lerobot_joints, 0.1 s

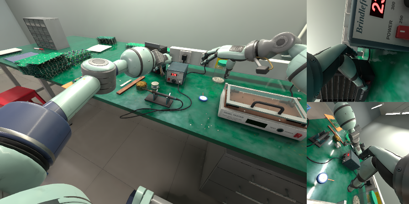R joints 86 26 -69 74 96 -47 -42, 702 -12 151, 45 25 -86, 18 92 36, 96, tips 15 -12 123, 21 104 125, 4 107 125, -13 107 122. L joints 90 21 -100 38 48 -26 6, 879 289 48, 55 49 -68, -80 55 -24, 96, tips 15 14 122, 21 -106 124, 4 -107 125, -12 -106 121. Torso joints 91. Camera 124 33 379, 72 30 -63, 39 -92 -1
{"right_j1.pos": 86.4, "right_j2.pos": 26.2, "right_j3.pos": -69.0, "right_j4.pos": 73.5, "right_j5.pos": 96.4, "right_j6.pos": -46.8, "right_j7.pos": -41.9, "right_grip.pos": 100, "right_thumb_x.pos": 15.0, "right_thumb_y.pos": -12.4, "right_thumb_z.pos": 123.0, "right_index_x.pos": 21.4, "right_index_y.pos": 103.7, "right_index_z.pos": 124.9, "right_middle_x.pos": 4.0, "right_middle_y.pos": 106.7, "right_middle_z.pos": 125.0, "right_ring_x.pos": -12.5, "right_ring_y.pos": 106.7, "right_ring_z.pos": 121.6, "left_j1.pos": 89.9, "left_j2.pos": 20.9, "left_j3.pos": -100.3, "left_j4.pos": 38.4, "left_j5.pos": 48.3, "left_j6.pos": -25.7, "left_j7.pos": 6.0, "left_grip.pos": 100, "left_thumb_x.pos": 14.7, "left_thumb_y.pos": 14.4, "left_thumb_z.pos": 122.0, "left_index_x.pos": 20.7, "left_index_y.pos": -106.4, "left_index_z.pos": 123.9, "left_middle_x.pos": 3.9, "left_middle_y.pos": -106.6, "left_middle_z.pos": 124.6, "left_ring_x.pos": -12.3, "left_ring_y.pos": -106.3, "left_ring_z.pos": 121.0, "t1.pos": 90.8}

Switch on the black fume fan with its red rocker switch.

{"right_j1.pos": 86.4, "right_j2.pos": 26.1, "right_j3.pos": -69.0, "right_j4.pos": 73.4, "right_j5.pos": 96.4, "right_j6.pos": -46.8, "right_j7.pos": -42.0, "right_grip.pos": 100, "right_thumb_x.pos": 14.9, "right_thumb_y.pos": -12.0, "right_thumb_z.pos": 123.1, "right_index_x.pos": 22.2, "right_index_y.pos": 105.0, "right_index_z.pos": 124.4, "right_middle_x.pos": 3.8, "right_middle_y.pos": 106.3, "right_middle_z.pos": 125.4, "right_ring_x.pos": -12.6, "right_ring_y.pos": 106.7, "right_ring_z.pos": 121.6, "left_j1.pos": 89.8, "left_j2.pos": 20.8, "left_j3.pos": -100.2, "left_j4.pos": 38.2, "left_j5.pos": 48.2, "left_j6.pos": -25.6, "left_j7.pos": 6.0, "left_grip.pos": 98, "left_thumb_x.pos": 15.1, "left_thumb_y.pos": 13.2, "left_thumb_z.pos": 122.2, "left_index_x.pos": 20.7, "left_index_y.pos": -96.2, "left_index_z.pos": 125.3, "left_middle_x.pos": 3.9, "left_middle_y.pos": -96.0, "left_middle_z.pos": 125.0, "left_ring_x.pos": -12.3, "left_ring_y.pos": -95.9, "left_ring_z.pos": 121.4, "t1.pos": 90.8}
